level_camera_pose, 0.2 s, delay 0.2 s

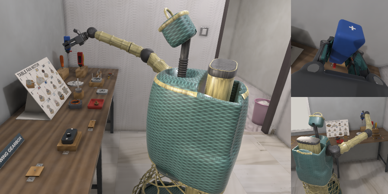R -618 287 1687, -88 47 -10, -12 0 99, 41. Base. Camera 1397, 2 38 92, 100 -6 0
R345572672412547490488500599041 B500500500

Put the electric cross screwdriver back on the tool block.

R330583683411546497496499600032
